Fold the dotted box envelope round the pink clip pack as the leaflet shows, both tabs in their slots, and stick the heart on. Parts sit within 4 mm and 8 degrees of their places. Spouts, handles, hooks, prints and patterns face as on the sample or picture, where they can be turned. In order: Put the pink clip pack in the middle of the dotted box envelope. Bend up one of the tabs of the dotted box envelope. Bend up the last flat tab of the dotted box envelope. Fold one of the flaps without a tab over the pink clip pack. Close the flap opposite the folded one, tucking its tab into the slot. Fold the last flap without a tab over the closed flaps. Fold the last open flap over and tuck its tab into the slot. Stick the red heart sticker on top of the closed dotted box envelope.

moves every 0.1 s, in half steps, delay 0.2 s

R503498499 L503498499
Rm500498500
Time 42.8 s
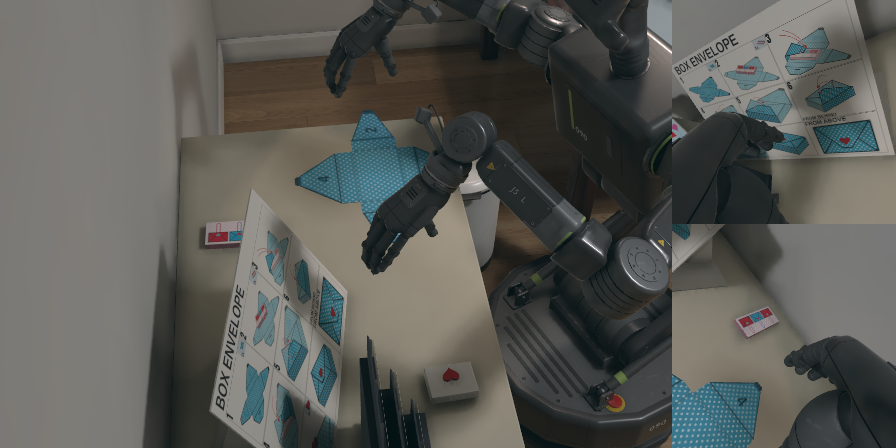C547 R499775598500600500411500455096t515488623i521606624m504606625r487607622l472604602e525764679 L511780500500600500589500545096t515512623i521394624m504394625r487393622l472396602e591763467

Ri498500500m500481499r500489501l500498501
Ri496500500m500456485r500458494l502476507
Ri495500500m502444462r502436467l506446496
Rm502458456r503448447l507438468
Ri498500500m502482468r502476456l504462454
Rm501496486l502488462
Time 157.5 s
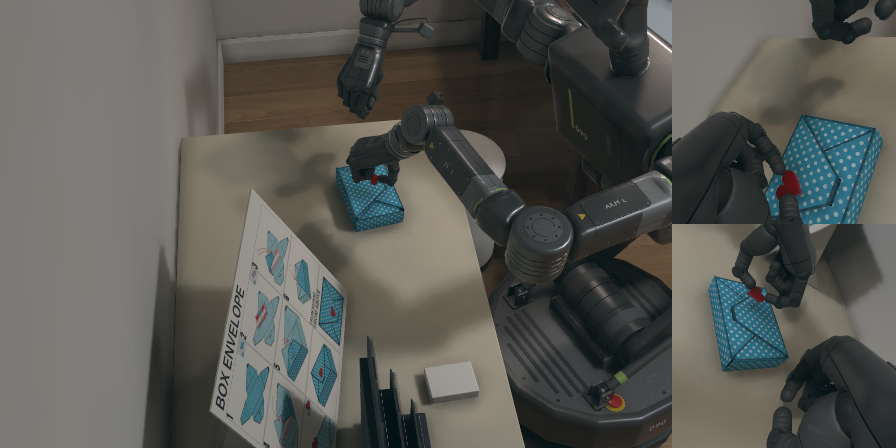C547 R500812618498600495457495410000t518537606i519558608m506543574r490540566l478539560e553778704 L501819577496600501590504458010t517473607i518439608m506456567r490459559l478459554e565779498

Lt499500499i501503498m500501500l501500500
Lm500500502r500501501l501501501
L503498499m500500503r500501502l501501502
L503500499500502500500
L501504498500506500500
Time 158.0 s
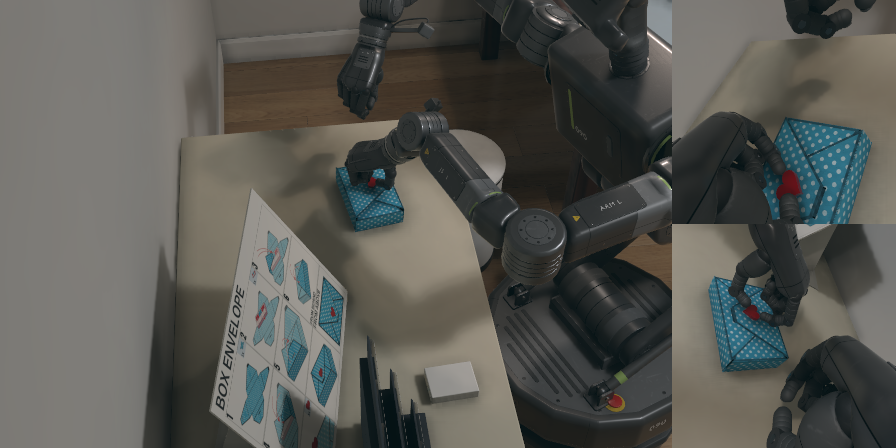C547 R500811618498600495457495410000t518537606i519558608m506543574r490540566l478539560e553778704 L500824579496600502590504456010t517473607i519439607m506456565r490458558l479459553e565782499

L501508498500510500500
L501510496500508500500
L503508497i500502499
L503504499500502500500i500501500
Lt500501500i500499500
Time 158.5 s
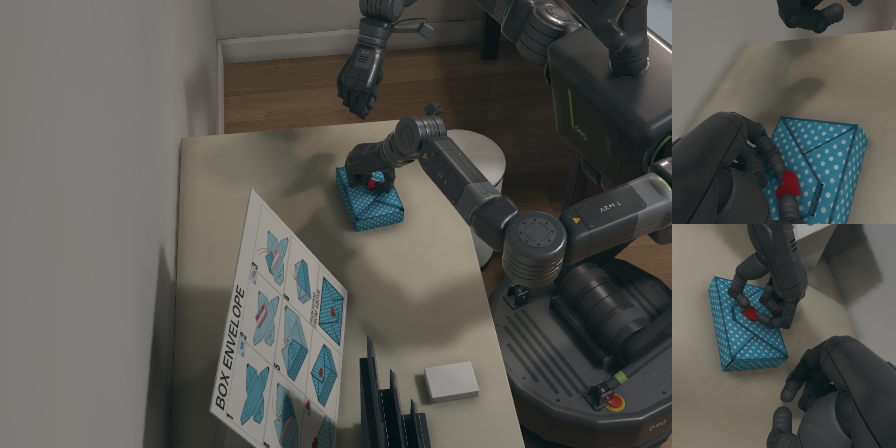C547 R500811618498600495457495410000t518537606i519558608m506543574r490540566l478539560e553778704 L500825579496600502587504451011t517473607i519439607m506456567r490459560l479460554e565783499

Lt500502500i500498500
Lt500503501i500498500
Lt500503500i500497500
Li499494500m500500503r500500502l500500502
Li499495500
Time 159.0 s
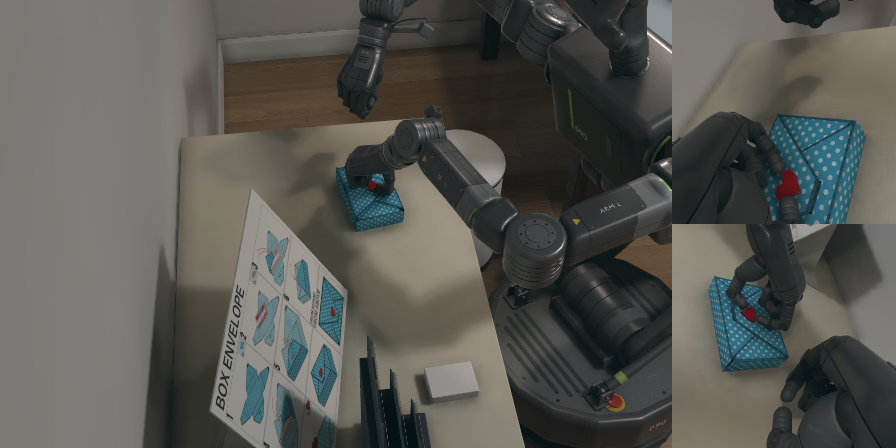C547 R500811618498600495457495410000t518537606i519558608m506543574r490540566l478539560e553778704 L500826579497600502587504451013t517475606i518437607m506456567r490459560l479460554e565784498

Lt500499500m500501504
Lt500498500m500501503r500500502l500500502
Lm500500503
Lm500500502r500500502
Lm500500502r499500502l500500501
hold
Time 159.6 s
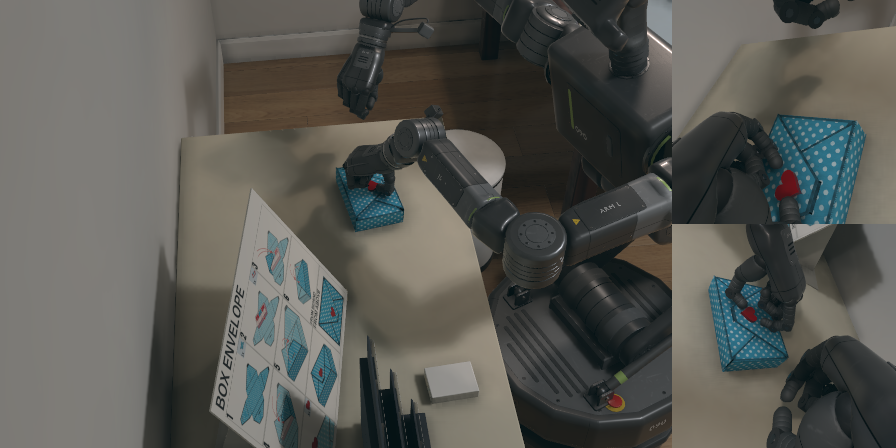C547 R500811618498600495457495410000t518537606i519558608m506543574r490540566l478539560e553778704 L500826579497600502587504451016t517475606i517432607m506457573r490459563l479460557e565784498

Ll500501501
Lr500501501
L503492499
L503484499r500501501l501500501
L510480495l501500501
L521488491
L529496488
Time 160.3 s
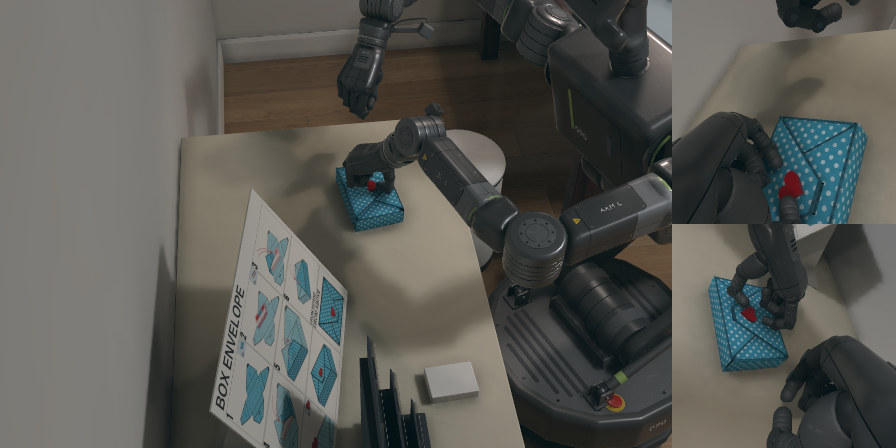C547 R500811618498600495457495410000t518537606i519558608m506543574r490540566l478539560e553778704 L500825579497600502587504451015t517475606i517432607m506457574r490460565l479461559e565783498

L529502486
L526504489
L516506493
L507508498
L503508499e500500500
